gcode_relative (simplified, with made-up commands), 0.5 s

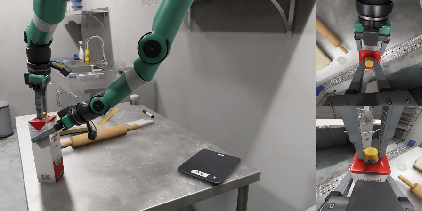R 477 -42 165, 84 28 -47, 33 -94 2, 67. L 465 -41 241, 17 -7 -98, -49 86 -14, 26. Base. Camera -261 561 510, 44 -86 -27, -89 -45 0

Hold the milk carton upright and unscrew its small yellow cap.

T1 G91 G1 X0.0 Y0.0 Z-0.7 A-0.2 B-0.1 C-0.1 S63.1
T2 G91 G1 X0.2 Y0.2 Z0.0 A-6.1 B9.4 C58.3 S0.0
